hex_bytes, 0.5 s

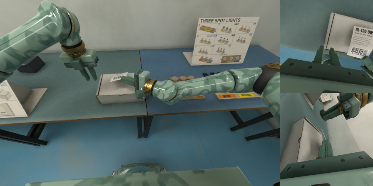R -73 314 319, -86 15 49, -3 -97 24, 0. L -220 302 319, 1 100 1, 100 -1 6, 22. Base. Camera 468, 0 80 60, 100 0 0

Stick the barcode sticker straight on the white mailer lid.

7DE74082D83B831976FFF9399D683D800800800CD3800800800
